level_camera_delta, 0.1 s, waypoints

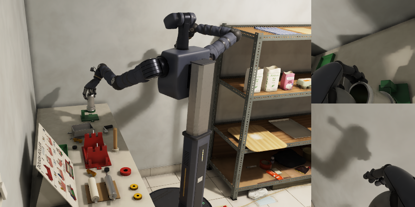R 209 514 2407, 0 100 0, -68 0 73, 96, tips 15 -12 123, 21 106 124, 4 106 125, -13 107 122, -28 104 102. L -439 794 2093, 0 100 1, 69 0 73, 52, tips 15 -12 124, 23 -79 125, 6 -79 125, -10 -40 66, -21 -40 59. Base. Camera 961, 1 37 93, 100 -4 0

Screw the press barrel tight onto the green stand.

R499499499 L500499500500491499496t500501500i500505500m500505500r500500500l500500500 B500500500
